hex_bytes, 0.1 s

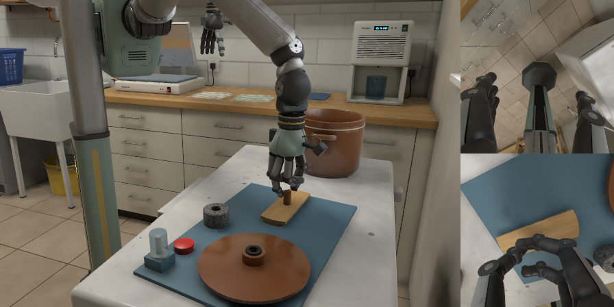R 133 354 788, 0 100 0, -73 0 -68, 31, tips 0 -24 145, 23 -18 118, 0 25 147, -23 -18 118. L -67 90 1563, 0 100 0, 44 0 -90, 126, tips 0 76 145, 23 -74 147, 0 -74 147, -23 -74 147. Base. Camera 1269, 0 32 95, 100 0 0

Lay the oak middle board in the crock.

800805808800800800C07800800800800800800800800800800800800800800800800800800000800800800800800800800800800800800800800800800
